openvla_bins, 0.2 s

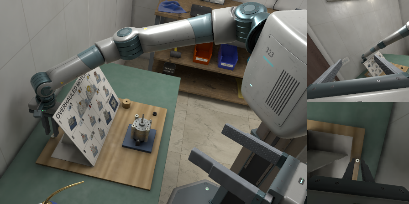R -420 125 1134, -13 72 68, -97 -22 4, 25. L 116 77 517, -76 -46 45, 60 -24 76, 128. Base. Camera 1783, 13 -72 -68

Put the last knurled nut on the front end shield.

127 134 133 128 128 128 49 128 128 128 128 128 128 255 128 128 128
